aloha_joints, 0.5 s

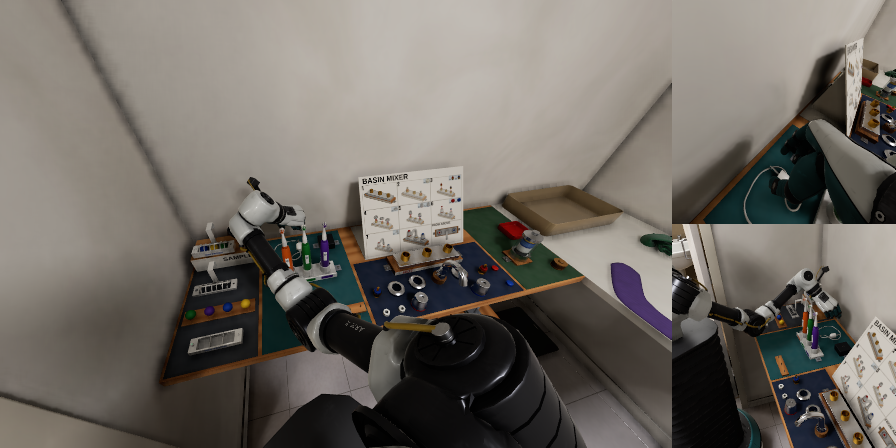R joints 42 2 68 -39 -92 102, 610 -372 123, 41 -9 -91, -21 -98 0, 22, tips 15 21 124, 16 72 126, 6 43 74, -10 40 66, -22 39 60. Torso joints 376. Base. Head -44 39. Camera 64 -63 636, 55 -54 -64, -69 -72 1
[0.739, 0.042, 1.185, -0.687, -1.608, 1.774, 0.23, 0.015, 0.021, 0.124, 0.016, 0.072, 0.126, 0.006, 0.043, 0.074, -0.010, 0.040, 0.066, -0.022, 0.039, 0.060, 0.376, 0.000, 0.000, 0.000, -0.767, 0.680]

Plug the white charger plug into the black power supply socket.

[0.826, 0.023, 0.838, -0.715, -1.660, 2.112, 0.23, 0.015, 0.021, 0.125, 0.015, 0.073, 0.126, 0.006, 0.043, 0.074, -0.010, 0.040, 0.066, -0.021, 0.039, 0.059, 0.376, 0.000, 0.000, 0.000, -0.765, 0.680]
